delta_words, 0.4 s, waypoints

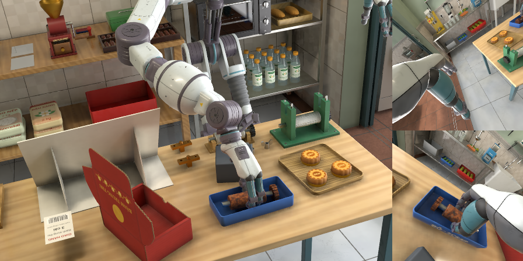R 79 923 1148, 0 100 0, 32 0 -95, 40, tips 22 30 152, 30 92 155, 6 89 154. L 611 660 1761, 0 100 0, -31 0 95, 119, tips 21 14 152, 30 -130 154, 6 -130 154. Base. Camera 959, -4 51 86, 100 9 0

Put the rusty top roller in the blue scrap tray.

R left 1 up 1 away 1 tipaway 0 close 8t500508499i499494499m500500500 L away 1 B500500500
